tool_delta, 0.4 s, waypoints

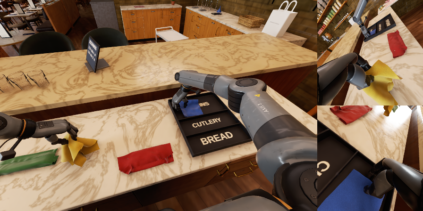R 154 611 576, 34 94 7, -91 35 -23, 22, tips 17 27 124, 25 66 125, 6 66 125, -14 66 121. L -369 479 260, 1 100 2, -74 2 -67, 0, tips 18 -43 121, 24 -57 124, 6 -58 124, -13 -54 121. Base. Head -14 46. Camera 643, 0 72 70, 100 0 0

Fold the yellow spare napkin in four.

R501502497500500500501t500499500i500500500m500500500r500500500 Lt503481491i499513495m500507497r500500500 B500500500
